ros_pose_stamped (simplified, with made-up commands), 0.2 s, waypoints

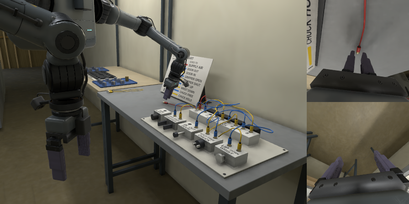R 261 -383 157, 0 0 -100, 0 100 0, 94. L 316 584 48, -31 14 -94, -41 -91 0, 22. Base. Camera 549 -805 456, -21 93 -30, 97 23 1
right_pose: {position: {x: 0.2609, y: -0.3828, z: 0.1573}, orientation: {x: 0.000, y: 1.000, z: 0.000, w: 0.000}}
right_gripper: {position: 0.0940}
left_pose: {position: {x: 0.3157, y: 0.5844, z: 0.0482}, orientation: {x: -0.964, y: 0.204, z: 0.167, w: 0.038}}
left_gripper: {position: 0.0217}
base: {forward: 0.0000, left: 0.0000, turn_left: 0.000}

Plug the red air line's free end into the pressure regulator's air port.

right_pose: {position: {x: 0.2609, y: -0.3834, z: 0.1574}, orientation: {x: 0.000, y: 1.000, z: 0.000, w: 0.000}}
left_pose: {position: {x: 0.3158, y: 0.5834, z: 0.0271}, orientation: {x: -0.964, y: 0.200, z: 0.171, w: 0.036}}
base: {forward: 0.0001, left: 0.0001, turn_left: 0.000}
